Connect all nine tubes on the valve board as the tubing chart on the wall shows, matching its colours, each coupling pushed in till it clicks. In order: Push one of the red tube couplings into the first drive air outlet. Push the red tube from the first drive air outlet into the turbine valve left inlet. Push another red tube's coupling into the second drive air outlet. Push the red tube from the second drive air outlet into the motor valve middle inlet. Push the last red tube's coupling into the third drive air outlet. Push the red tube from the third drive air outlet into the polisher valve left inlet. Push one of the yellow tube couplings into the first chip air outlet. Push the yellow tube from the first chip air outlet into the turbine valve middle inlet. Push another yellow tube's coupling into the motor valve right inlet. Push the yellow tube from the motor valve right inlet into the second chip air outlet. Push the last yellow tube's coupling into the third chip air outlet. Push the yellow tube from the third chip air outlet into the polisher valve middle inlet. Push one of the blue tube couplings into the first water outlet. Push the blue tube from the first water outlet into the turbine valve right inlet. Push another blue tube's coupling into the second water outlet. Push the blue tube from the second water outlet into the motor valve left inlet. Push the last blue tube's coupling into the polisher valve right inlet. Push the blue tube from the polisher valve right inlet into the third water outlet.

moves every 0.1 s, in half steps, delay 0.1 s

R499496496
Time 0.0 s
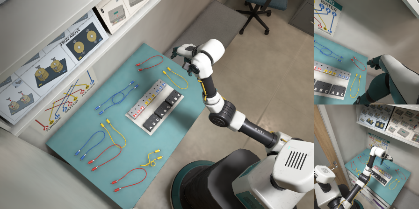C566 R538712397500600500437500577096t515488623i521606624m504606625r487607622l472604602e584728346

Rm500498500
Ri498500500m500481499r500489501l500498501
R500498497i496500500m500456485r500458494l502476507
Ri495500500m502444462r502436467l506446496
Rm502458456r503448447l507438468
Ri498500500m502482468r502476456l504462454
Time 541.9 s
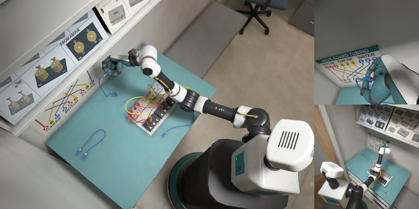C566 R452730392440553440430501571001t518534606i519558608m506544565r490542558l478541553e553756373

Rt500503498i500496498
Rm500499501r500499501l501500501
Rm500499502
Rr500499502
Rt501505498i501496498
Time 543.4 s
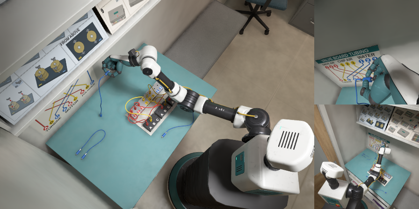C566 R452730392440553440430501571001t518534606i518558608m506544565r490542558l478541553e553756373

Rt501505498i501495497r500500499
Rm500501499r500500498l500500499
Rm500501498r500501498
Rt500505498l500500499
Rt500503498i500496498
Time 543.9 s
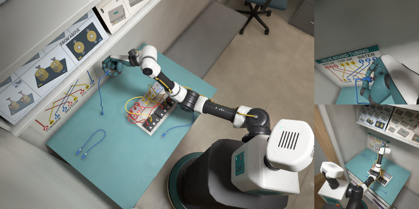C566 R452730392440553440430501571002t518534606i519557608m506545565r490542558l478541552e553756373

Rm500499501r500499501l501500501
Rm500499502
Rt500504499r500499502
Rm500500502
Ri501496498m500500501
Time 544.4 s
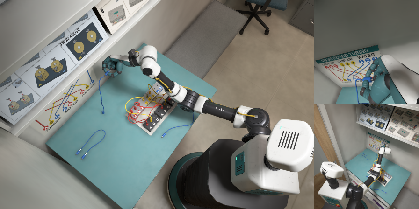C566 R452730392440553440430501571002t518534606i518557608m506544565r490542558l479541553e553756373

Rr500500499
Rt501504498
Rt501505497i501495497m500500499l500500499
Rr500501499
Rm500501498r499501498l500500499
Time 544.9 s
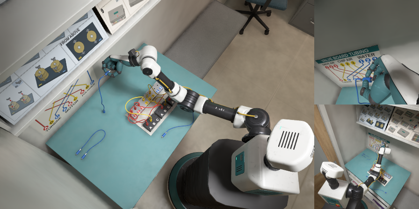C566 R452730392440553440430501571001t518534607i519557608m506544566r490542558l479541553e553756373

Rt500504498i501496498
R512504505502500499500m500500501r500500501
R527518522504498495500i500496498l501500501
R546536543505494493500m500499502
R564550563509494491500
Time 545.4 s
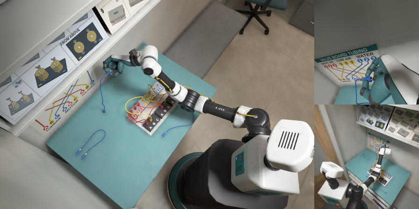C566 R454732394441554440429501571002t518534607i519557608m506544565r490542558l478541552e555758375

R576562577511494487500
R579566583512496484500t500505498i501495497
R577566584511498483500m500501499r500500499l500500499
R576566586511500483500
R574566587512502484500m500501498r500500498
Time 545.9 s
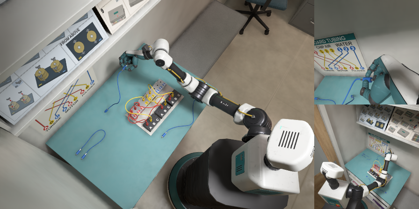C566 R471748413450566443427503568001t518534607i518557608m506544566r490542558l479541553e572763391

R574570587510502485500t500503498i501496498m500500499r500500499
R571574585510502485500m500500501r500500501l500500501
R568580584511502487500m500499502
R562590578510502490500t500504499
R556598570509504491500t501505498
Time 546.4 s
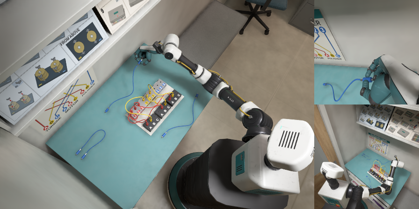C566 R489767436458576451429506570002t518534606i519557608m506544565r490542558l478541553e591763403

R550606564509504491500i501495497m500500499r499500499
R544610556508506494500t501506497m500501498l500500499
R539612547510506497500i501494496r500501498
R531610536509504500500t501507497i501493496m500501498r500501498l500501498
R521596523508504502500
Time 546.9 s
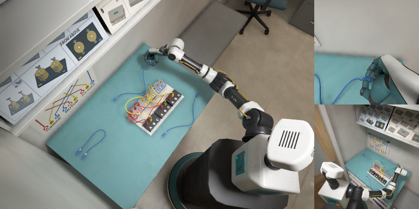C566 R501795452461582458431505573002t518534607i519557608m506545564r490542558l478541552e601766405

R513578511507502505500
R506558503506502503500
R504542498
R503530496t500506497i501494497
R503518496t500504498i501496498
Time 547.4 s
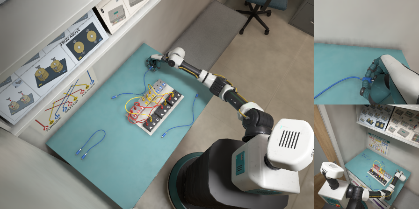C566 R504814456459583462432500574002t519534607i519557608m506545563r490543556l478542551e601771402

R501508497m500499502r500499501l501499501
Rr500499502l501499502
Ri500497498m500499503
Rr500500502
hold
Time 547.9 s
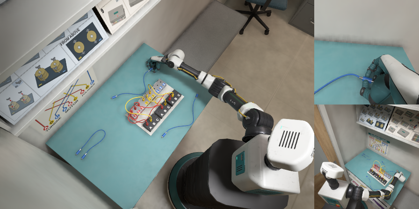C566 R504817456459583463433500574001t518534607i519557608m506544565r490542558l479541553e600772401

hold
R503498496
R503500496
Ri501496498l500499501
hold
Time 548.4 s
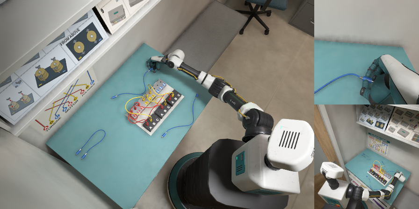C566 R504817456459583463433500574001t518534606i518557608m506544566r490542559l479541553e600772401

Rt500505498i501495498m500500499r500500499l500500499
Rm500501498r500500498
Rt500506497i501494497
Rt500503499i500497499
Rt500499500i500501500m500499502r500500501l500500501
Rt500498500i500502500m500499502
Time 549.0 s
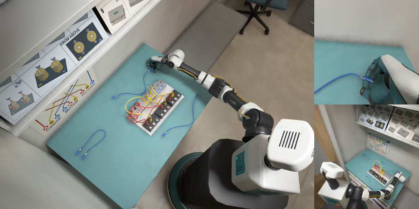C566 R504818456459583463433500574001t519535606i519557608m506545564r490542557l478541552e600772401

Rt500495501i500505500
Rt499491500i499510500m500500502r500500502l500500502
R501496497501500502500t499493500i499508500m500500505l500500503
Rt499497500m500500506l501498505
Rm500500505r500500502l501498503
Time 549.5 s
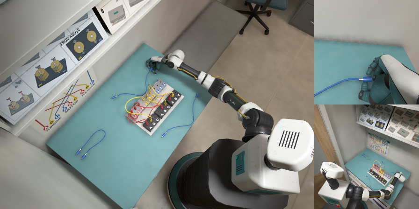C566 R504818456459583463433500574013t518526606i518566608m506544568r490542560l478541555e600772400

Rm500500503l501499503
Rm500500502r500500502
Rr500500502
Rm500500502r500500502l500500501
Rr500500502
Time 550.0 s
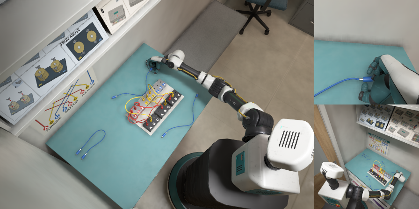C566 R504818456459583463433499574014t517527607i518567608m506544573r490542563l479539559e600772401

hold
Rm499500501r500499501
Rr500499501
R503492496
R503476496r500499501
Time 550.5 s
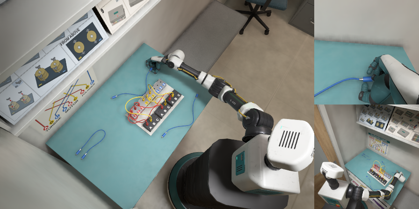C566 R504818456458583463433499574014t517527607i518567608m506543574r490541565l478539560e600772401

R500454496
R488432491498500501500
R473418480m501500500
R451412467498500505500
R432410455498500508500
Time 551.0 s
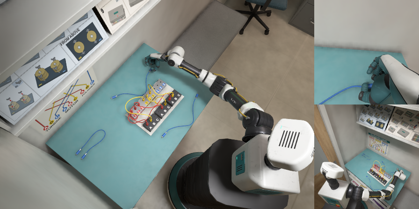C566 R501807455458583462433500574014t517527607i518567608m506543575r490540566l478539560e601770402

R421412447498500508500
R419418442498500508500
R418432433498502505500
R416450425499504503500
R418486415501506497500
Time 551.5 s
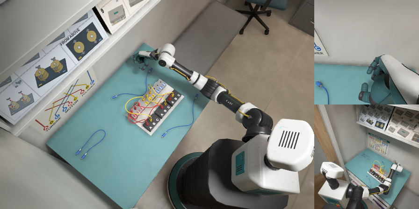C566 R482787442453579461433497574014t517527607i518567608m507543575r490540566l478539560e586769396

R425522411502506495500
R434552411502506492500
R444566417504508491500
R455568424505506493500
R464562433506506494500
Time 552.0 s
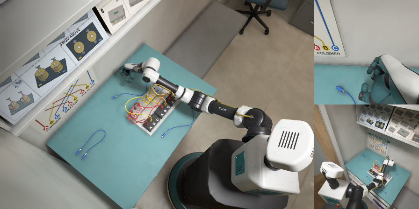C566 R464794421455582464437500578014t517527607i518567608m507543575r490540566l478539560e569773378

R475550445504504495500
R483540455503502496500
R490520473
R498506488
hold
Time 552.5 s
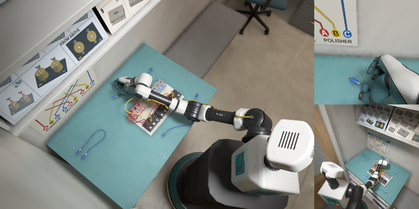C566 R457807409458585468439500579014t517527607i518567608m507543575r490540566l478539560e564776367

hold
hold
R481516485
R461538473502498499500
R461548469
R475542479
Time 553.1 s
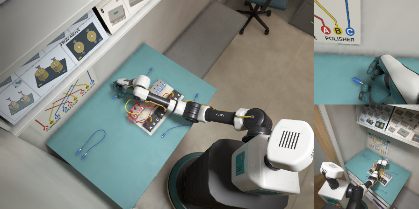C566 R453811407458585468439500579014t517527607i518567608m507543575r490540566l478539560e560774365

R493530490
R500516496
R504506498
R501504497
R501500497
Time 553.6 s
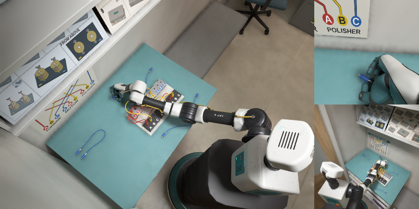C566 R450818405458585468438500579014t518527607i518567608m507543575r490540566l478539560e556770362

hold
hold
Rt500505500i500495500
hold
Ri500495500
Ri500495500
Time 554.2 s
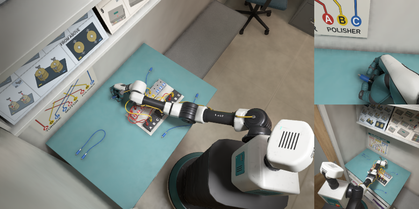C566 R450818405458585468438499579009t518530606i518564608m507543575r490540566l478539560e556769362

Ri500495500
Rt499498500i500495500
Rt499496500i500495500
Ri500495500
Ri501495500
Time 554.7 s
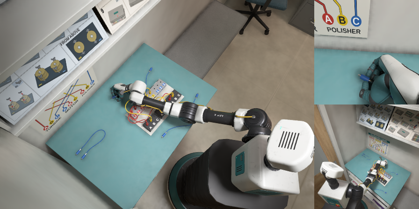C566 R450818405458585468438499579005t518530606i518557608m507543575r490540566l478539560e556770362

Ri501495500
Rt500502500i500499499m500500499
Rt500505499i500498498m500500497r500500498l501500498
Rt500507498i500497497r500500497
Ri501496497m500500497l501500497
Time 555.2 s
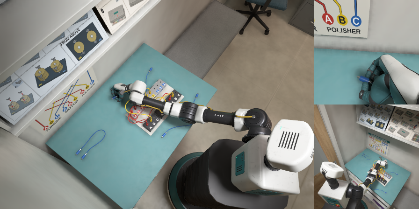C566 R450818405458585468438500579004t518530606i519554608m507543574r490540566l479539559e556770362

Rt500505498i501493497m500500497r500500497l501500497
Rm500500497r500500497
Rm500500497r500500497l500500498
Rm500500497r500500497l500500498
hold
